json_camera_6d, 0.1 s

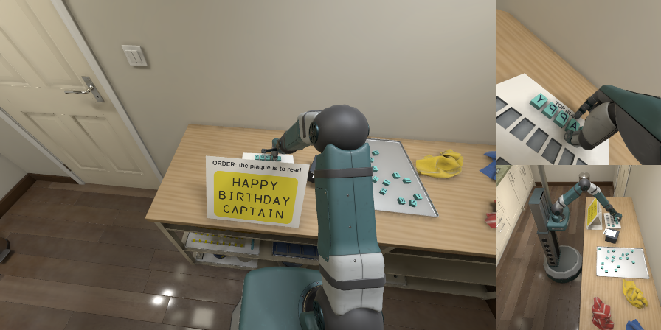R 123 -41 958, -10 61 78, 6 -78 62, 17, tips 15 25 124, 15 69 125, 7 43 72. Base. Camera 747, 0 -64 -77
{"arm": {"position": [0.123, -0.041, 0.958], "rotation": [-0.994, -0.106, -0.040, 0.059, -0.781, 0.621], "gripper": 0.017, "thumb": [0.015, 0.025, 0.124], "index": [0.015, 0.069, 0.125], "middle": [0.007, 0.043, 0.072]}, "base": [0.000, 0.000, 0.000]}

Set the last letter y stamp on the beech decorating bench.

{"arm": {"position": [0.123, -0.044, 0.954], "rotation": [-0.994, -0.106, -0.038, 0.060, -0.781, 0.621], "gripper": 0.016, "thumb": [0.015, 0.025, 0.124], "index": [0.015, 0.069, 0.125], "middle": [0.007, 0.044, 0.074]}, "base": [0.000, 0.000, 0.000]}
